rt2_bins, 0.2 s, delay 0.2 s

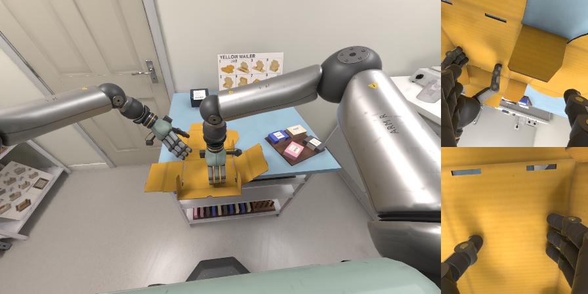R 488 -25 20, -1 0 -100, -100 0 1, 80, tips 0 -49 145, 23 47 147, 0 48 147, -23 48 147. L 592 96 93, -14 -71 -69, 97 4 -24, 126, tips 0 73 145, 23 -71 147, 0 -72 146, -23 -72 146. Base. Head -6 47. Camera 133 -7 551, 68 -7 -73, -10 -99 0

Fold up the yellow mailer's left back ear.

0 128 128 128 129 128 128 97 128 128 128 128 128 128 128 127 128 128 128 128 127 129 123 122 130 132 0 128 128 128 128 128 128 128 128 128 128 128 128 128 128 128 128 128
